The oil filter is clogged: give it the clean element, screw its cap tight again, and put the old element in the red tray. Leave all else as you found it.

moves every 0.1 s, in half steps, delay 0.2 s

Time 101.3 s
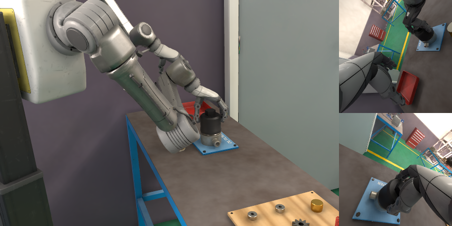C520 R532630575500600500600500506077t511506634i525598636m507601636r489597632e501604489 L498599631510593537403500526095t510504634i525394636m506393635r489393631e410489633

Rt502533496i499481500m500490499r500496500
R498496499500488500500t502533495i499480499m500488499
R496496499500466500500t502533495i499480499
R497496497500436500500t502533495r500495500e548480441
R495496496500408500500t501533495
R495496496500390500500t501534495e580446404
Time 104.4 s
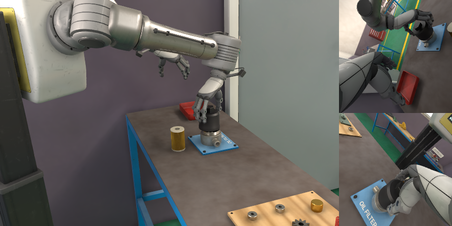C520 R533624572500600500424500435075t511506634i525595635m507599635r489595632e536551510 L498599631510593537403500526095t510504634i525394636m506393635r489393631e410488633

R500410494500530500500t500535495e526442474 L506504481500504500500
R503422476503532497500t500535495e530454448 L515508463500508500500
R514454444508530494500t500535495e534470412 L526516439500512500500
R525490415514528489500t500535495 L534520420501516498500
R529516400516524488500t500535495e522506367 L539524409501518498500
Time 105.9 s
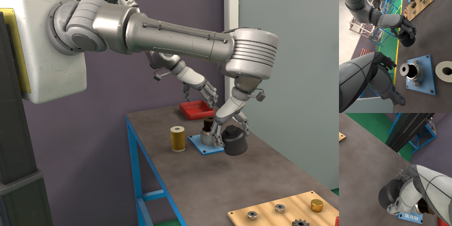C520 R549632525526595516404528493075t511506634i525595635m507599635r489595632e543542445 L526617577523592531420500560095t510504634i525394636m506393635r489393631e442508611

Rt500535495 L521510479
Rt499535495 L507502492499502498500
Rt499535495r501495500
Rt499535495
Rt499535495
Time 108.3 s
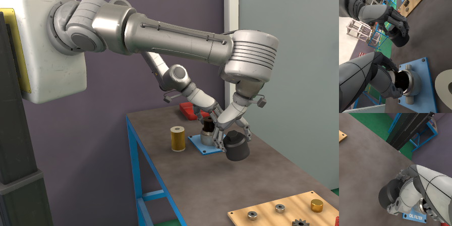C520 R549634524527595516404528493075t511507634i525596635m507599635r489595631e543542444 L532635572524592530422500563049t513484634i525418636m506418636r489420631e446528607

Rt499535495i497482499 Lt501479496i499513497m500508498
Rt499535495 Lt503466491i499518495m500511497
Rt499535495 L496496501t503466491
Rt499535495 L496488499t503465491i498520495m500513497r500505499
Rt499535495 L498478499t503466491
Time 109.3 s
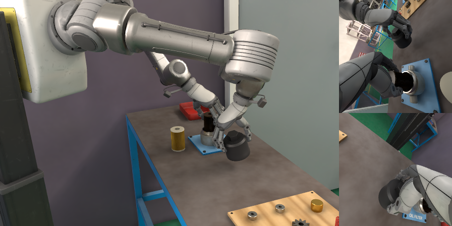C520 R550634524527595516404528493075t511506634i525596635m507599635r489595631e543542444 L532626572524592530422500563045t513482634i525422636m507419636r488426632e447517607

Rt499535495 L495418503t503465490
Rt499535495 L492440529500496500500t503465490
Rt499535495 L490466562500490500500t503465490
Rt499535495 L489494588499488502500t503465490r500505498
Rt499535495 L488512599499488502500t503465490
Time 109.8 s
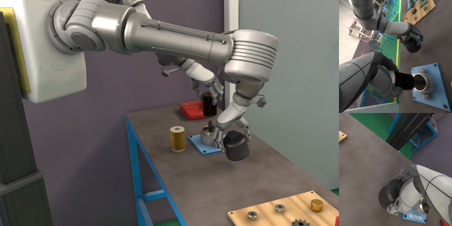C520 R549634524527595516404528493075t511506634i525596635m507599635r489595631e543542444 L531607576524592531421500561045t513482634i525422636m507419636r488426632e443501609

Rt498535495 L487520602500486500500t503465490
Rt498535495 L487520600501486498500t503465490r501504499
Rt498535495 L487520600501486498500t503465490
Rt498535495 L487520600500486500500t503465490
Rt498535495 L487520600502486501500t503465490
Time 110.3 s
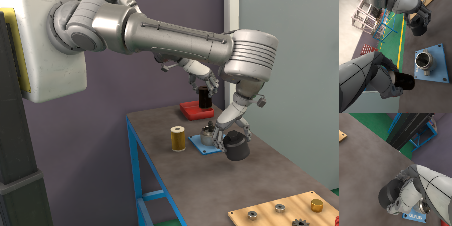C520 R549634524527595516404528493075t511506634i525596635m507599635r489595631e543542444 L529611602520593533414500551045t513482634i525422636m507419636r489426631e434508621

Rt498535495 L487518602502486501500t503465490
Rt498535495 L487518600501484498500t503465490
Rt498535495 L487518600501484498500t503465490
Rt498535495 L487520600500486500500t503465490
Rt498535495 L487518600500486500500t503465490
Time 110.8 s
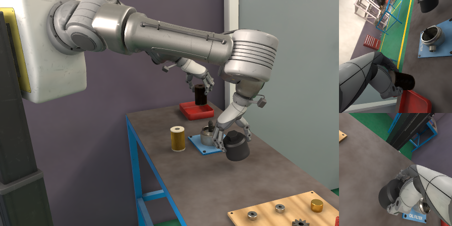C520 R549634524527595516404528493075t511506634i525596635m507599635r489595631e543542444 L526617630515593535408500539045t513482634i525422636m507419636r489426631e426518628

Rt498535495 L488518599502486499500t503465490
Rt498535495 L488518592502488499500t503465490
Rt498535495 L490512570501490498500t503465490
Rt498535495 L493506546501494498500t503465490
Rt498535495 L496502522502496501500t503465490
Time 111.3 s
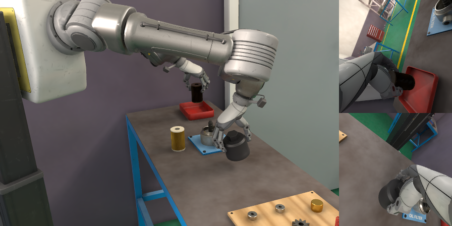C520 R549634524527595516404528493075t511506634i525596635m507599635r489595631e543542444 L524623656510593536404500528045t513482634i525422636m507419636r489426631e423529630

Rt498535495 L496498507502498501500t503465490
Rt498535495 Lt503465490
Rt498535495 Lt503465490
Rt498535495 L496498499t503465490
Rt498535495 L496508499t503465490
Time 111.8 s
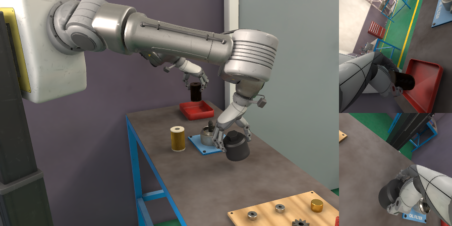C520 R549634524527595516404528493075t511506634i525596635m507599635r489595631e543542444 L524624660510592537403500526045t513482634i525422636m507419636r489426631e423530630

Rt498535495 L496522499t503465490
Rt498535495 L497546497t503465490e503568484
Rt498535495 L497566497t503465490e505590474
Rt498535495 L496562501t503465490
Rt498535495 L496540499t503465490
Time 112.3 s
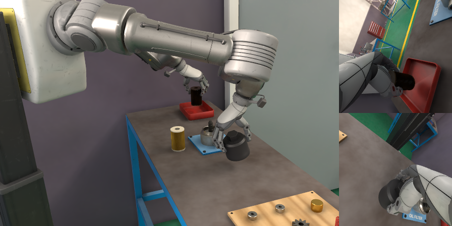C520 R549634524527595516404528493075t511506634i525596635m507599635r489595631e543542444 L524635660509593537403499526045t513482634i525422636m507419636r489426631e424542627

Rt498535495 L494520498t503465490
Rt498535495 L495510496t503465490
Rt498535495r502495500 Lt503465490
Rt497535495 Lt503465490
Rt497535495 L496502499t503465490
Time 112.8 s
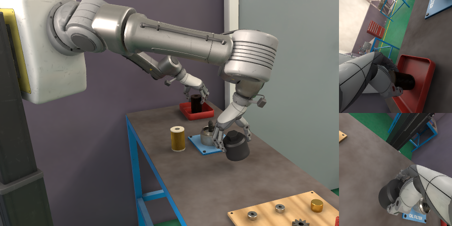C520 R549634524527595516404528493075t511506634i525596635m507599635r489595631e543542444 L524640660510592537403500526045t513482634i525422636m507420635r489426631e424549624

Rt497535495r501495500 Lt503465491
Rt497535495 L496508499t503469493i498516496m499511497r500504499
Rt497535495 L495506496t501487498i499507499m500505499r500502500
Rt497535495 L495502496t500500499i500499500m501500500r500499500
Rt497535495 Lt500501500m500499500
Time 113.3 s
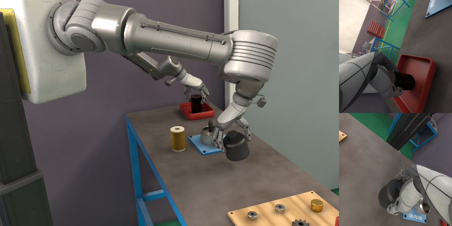C520 R549634524527595516404528493075t511506634i525596635m507599635r490595631e543542444 L524640660510592537403500526046t513483634i525422636m506420635r488426631e424549624

Rt497535495 L494500498i500499500m500499500r500499500
Rt497535495m501490499 L494486498i500499500m500499500r500499500
Rt497535495 L494468498t500501500i500498500m500497500r500497500
Rt497535495 L494438498t499504500i500493500m500494500r500493500
Rt497535495 L495414496t499506500i500490500m500492500r500487500
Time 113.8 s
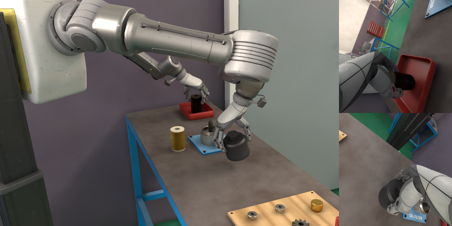C520 R549634524527595516404528493075t511506634i525596635m507599635r490595631e543542444 L524638660510592537403500526051t513485634i525420636m507417636r489423631e424546626

Rt497535495 L491404481500502500500t499506500i500489500m500491500r500485500
Rt497535495 L485414458498506501500t499507500i500490500m500490500r500486500
Rt497535495 L478442431498512501500t499508500i500490500m500489500r500488500
Rt497535495 L472474409498516501500t498509500i500490500m500489500r500489500
Rt497535495 L470494395498516501500t498510500i500490500m500490500r500490500
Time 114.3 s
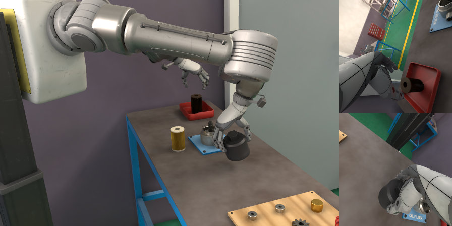C520 R549634524527595516404528493075t511506634i525596635m507599635r490595631e543542444 L521617649512592536405500532079t511496634i525402636m507401636r488401632e421521632

Rt497535495 L470496395498516501500
Rt497535495 L468498395498518501500m500498500
Rt497535495 L470498395498518501500
Rt497535495 L470498395496516501500
Rt498535495 L471496394497516503500
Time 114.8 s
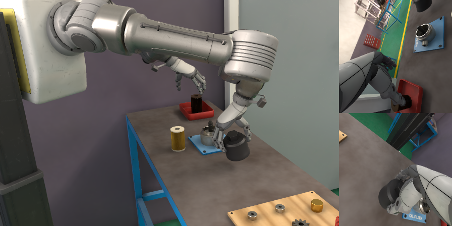C520 R549634524527595516404528493075t511506634i525596635m507599635r490595631e543542444 L514616624516593534410500544096t509505634i525394636m507393636r488393632e419512633

Rt498535495 L470498395497518503500
Rt498535495 L470500395498518501500
Rt498535495 L469504397498516501500e523498484
Rt498535495 L471506398498516501500e529496479
Rt498535495 L471510398498516501500e534504475
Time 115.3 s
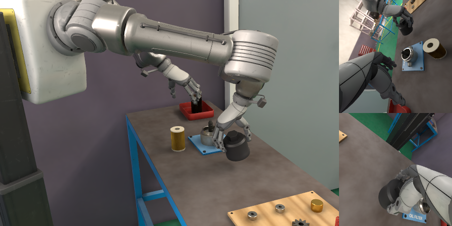C520 R549634524527595516404528493075t511506634i525596635m507599635r490595631e543542444 L507617596520594529418499557095t509505634i525394636m507393636r488393632e424508629

Rt498535495r500495500 L469516397498516501500e537512471
Rt498535495 L470520402498516501500e534520475
Rt498535495 L472524409498516501500e535524473
Rt498535495 L479522429498512499500e527524479
Rt498535495r501495500 L486514454498508499500e517522486
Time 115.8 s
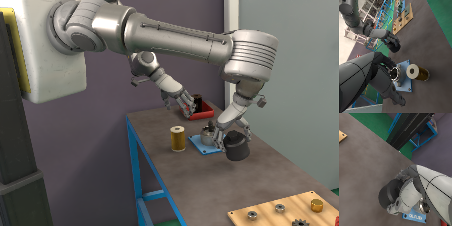C520 R549634524527595516404528493075t511506634i525596635m507599635r489595631e543542444 L500621570522594525427499569095t509505634i525394636m507393636r488393632e433510622

Rt497535495 L490506476e509514492
Rt497535495
Rt497535495
Rt497535495
Rt497535495 Lt500501500
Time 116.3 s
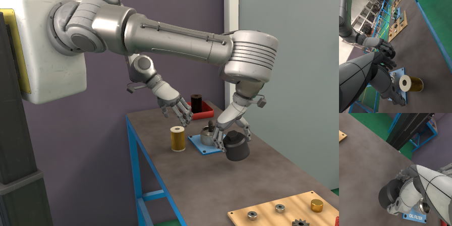C520 R549634524527595516404528493075t511506634i525596635m507599635r489595631e543542444 L498624564523594523430500571095t509505634i525394636m507393636r488393632e435512620

Rt497535495 L498512501t500497500i500503500m500504500r500504500
Rt497535495 L499532504t501493500i500507500m500507500r500507500
Rt497535495 L499552504t502491500i500509500m500510500r500510500
Rt497535495 L497566503t502491500i500510500m500510500r500511500
Rt497535495 L498560501t502491500i500510500m500511500r500511500
Rt497535495 L498544499t502491500i500510500m500511500r500511500
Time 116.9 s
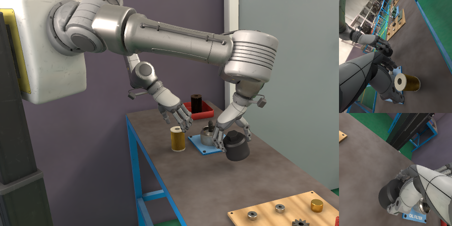C520 R549634524527595516404528493075t511506634i525596635m507599635r489595631e543542444 L499634564523595523430500571076t511496634i525404636m507404636r488404632e435523621

Rt497535495 L496522499t502491500i500510500m500511500r500510500e501520496
Rt497535495 Lt502491500i500510500m500511500r500510500e506506493
Rt497535495 Lt502490500i500506500m500506500r500505500
Rt497535495 Lt500502500i500506500m500501500r500505500
Rt497535495 Lt500493499i499506499m500504499r500505500
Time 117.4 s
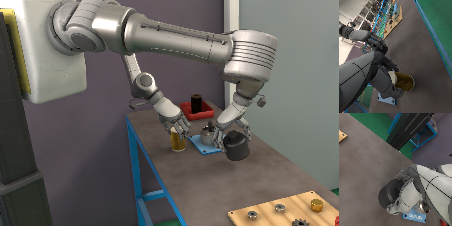C520 R549634524527595516404528493075t511506634i525596635m507599635r489595631e543542444 L498640564523594523430500571050t513484634i525419636m507418636r489420632e435529620

Rt497535495 Lt501481496i499511497m500508497
Rt497535495 Lt503468493i498515496m499511497
Rt497535495 L498496499t502469493r500505499
Rt497535495 L498486499t503468492i498517496m500514497r500506498
Rt497535495 L498470499t502468492
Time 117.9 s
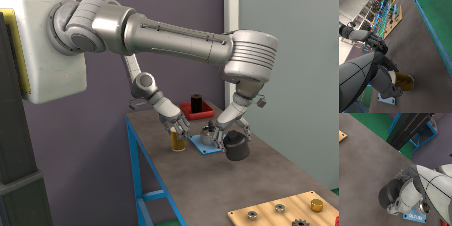C520 R549634524527595516404528493075t511506634i525596635m507599635r489595631e543542444 L499640564523595523430500571045t513482634i525423635m506418636r488424632e435529620

Rt497535495 L498444499t502468492
Rt497535495 L498416499t502468492r500504499
Rt497535495 L500402500t502467492
Rt497535495 L506398502t502467492
Rt497535495 L529414506500498500500t502467492
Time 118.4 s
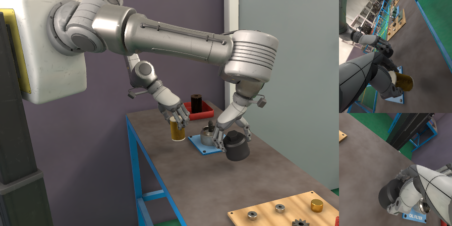C520 R549634524527595516404528493075t511506634i525596635m507599635r489595631e543542444 L499624564524594523430500571045t513483634i525424635m507419636r488425631e435513621

Rt497535495 L558434515500496500500t502467492r501504499e514444475
Rt497535495 L582464520t502467492
Rt497535495 L596490522500496500500t502467492
Rt497535495 L596504522500496500500t502467492
Rt497535495 L590506520500496500500t502467492
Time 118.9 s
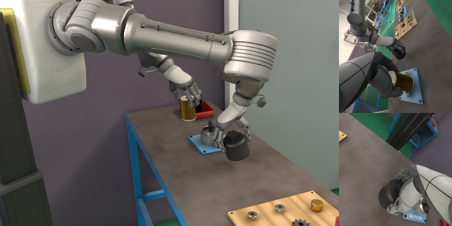C520 R549634524527595516404528493075t511506634i525596635m507599635r489595631e543542444 L516610568522595524428500569045t513483634i525424635m507419636r489425631e438502615

Rt497535495 L568504516501496498500t502467492
Rt497535495 L543502510t502467492
Rt497535495 L519500506t501467492
Rt497535495 Lt501467492
Rt497535495 Lt501467492
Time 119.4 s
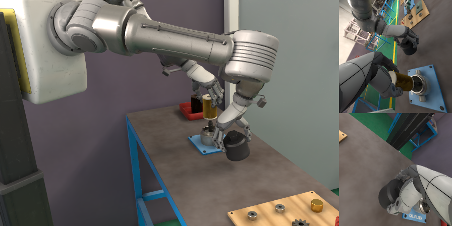C520 R549634524527595516404528493075t511506634i525596635m507599635r489595631e543542444 L532612572521595524426500568045t513483634i525424635m507419636r489425631e444507609

Rt497535495 Lt501467492
Rt497535495 Lt501467492
Rt497535495 L496500499t501467492
Rt497535495 L496504499498500499500t501467492
Rt497535495 L494512498498500501500t501467492m500513496
Rt497535495 L494520498497500503500t501467492
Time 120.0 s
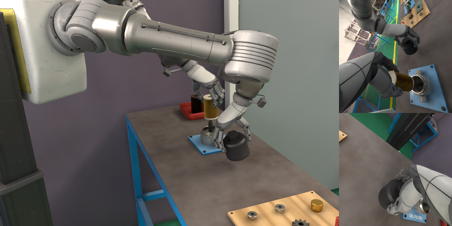C520 R549634524527595516404528493075t511506634i525596635m507599635r489595631e543542444 L532612572522595524426500567045t513483634i525424635m507419636r489425631e444509610

Rt497535495 L494524498t501467492
Rt497535495 L496526499t501467491i499515496
Rt497535495 L498532499t501467491
Rt497535495 L498540499t501467491
Rt497535495 L496552499t501468492
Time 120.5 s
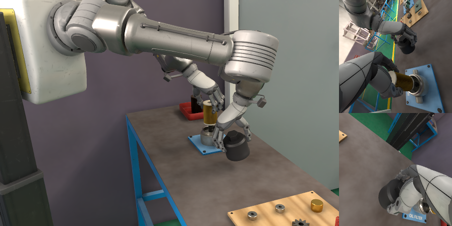C520 R549634524527595516404528493075t511506634i525596635m507599635r489595631e543542444 L532619571520595522426500567045t513483634i526424635m507420636r489425631e444515610

Rt497535495 L496562499t501468492
Rt497535495 L498558501t501468492
Rt497535495 L496550501t501467492
Rt497535495 L496538499498500499500t501467492i498514497
Rt497535495 L496532499t501467492
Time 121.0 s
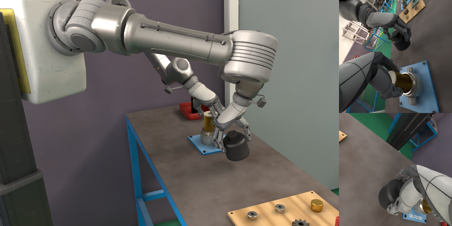C520 R549634524527595516404528493075t511506634i525596635m507599635r489595631e543542444 L532631571520595523426500567045t513483634i526424635m507420636r489425631e445527609

Rt497535495 L496524499t501467492
Rt497535495 L498516499t501467492
Rt497535495 L498514499t501467492
Rt497535495 Lt501467492
Rt496535495 Lt503467492i498516495m499512497
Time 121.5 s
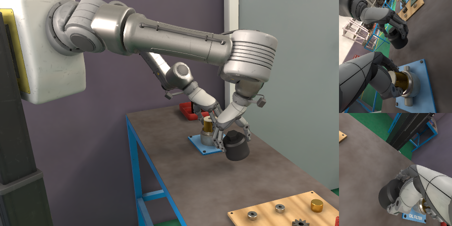C520 R549634524527595516404528493075t511506634i525596635m507599635r489595631e543542444 L532635571521595522426500567045t513483634i526425635m507420635r489425631e444532609

Rt496535495 Lt503467492
Rt496535495 Lt502471494i498513497m500510498r500503500
Rt496535495 L496508501t501488498i499505499m500504499r500501500
Rt496535495 L496502501t500499500i500499500m501500500r500499500
Rt496535495 L496500501t500501500i500499500m500499500
Rt496535495 L496498501i500499500m500499500r500499500
Rt496535495 L496484501i500499500m500499500r500499500
Rt496535495 L496466501t500501500i500498500m500498500r500497500
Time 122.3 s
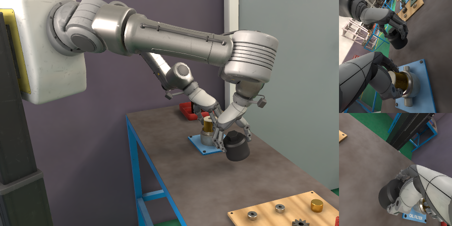C520 R550634524527595516404528493075t511506634i525596635m507599635r489595631e543542444 L532635571520595522426500568049t513486634i526424635m507419635r489424631e444531609

Rt496535495 L498438501t499504500i500492500m500494500r500492500
Rt496535495 L496412501t499506500i500487500m500491500r500487500
R495488509500498500500t496535495 L487404517500496500500t499507500i499486500m500490500r500486500
R492476521499496502500t496535495 L473412542502490501500t499508500i499488500m500490500r500487500
R484456541497492503500t496535495 L457436569502484499500t499506500i499491500m500492500r500490500
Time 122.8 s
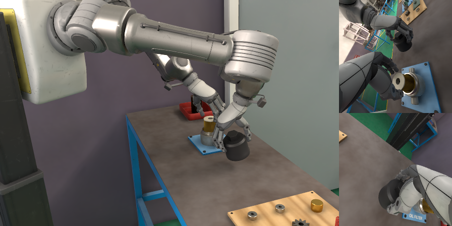C520 R549633525527595516404528493075t511506634i525596635m507599635r489595631e543542445 L531618573521595522425501567066t512492634i526410635m507409636r489411631e443514612

R479438558494486507500t496535495e516488559 L448460585502480499500t500503500e458448538
R477426572493482508500t496535495e518486576 L444474594502478499500
R475426578493482508500t496535495e515490586 L445476596504478499500
R474434582491482510500t496535495e511496599 L446478593504478499500
R472440590488480511500t496535495 L444476592504478499500
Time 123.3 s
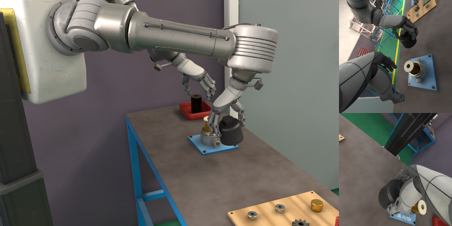C520 R545620538520597515404523482075t511506634i525596635m507599635r489595631e547539459 L520608592518594527416501554080t511497634i525401635m507401636r489401631e431499622

R470454595486478513500t496535495 L444476594504478499500
R468466601485478514500t496535495 L444476594504478499500
R470484597485478514500t496535495 L445478590502480499500
R470502587486476513500t496535495 L448478585502480499500
R479530556490474507500t496535495 L460484565504484499500
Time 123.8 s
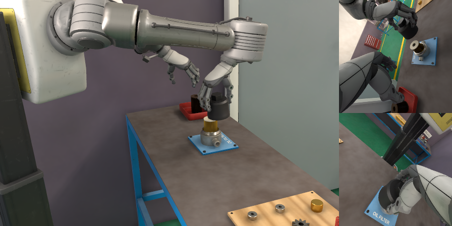C520 R538608563505600506408507461075t511506634i525596635m507599635r489595631e545540493 L506602617513593534407500536080t511497634i525401635m507401636r489401631e415492632

R491552524496474501500t496535495 L473488542504490499500
R499566504501476498500t496535495e473530542 L486492519502494501500
R501566496502478499500t496535495e477528535
R501554498501484498500t496535495
R499542498501490498500t496535495
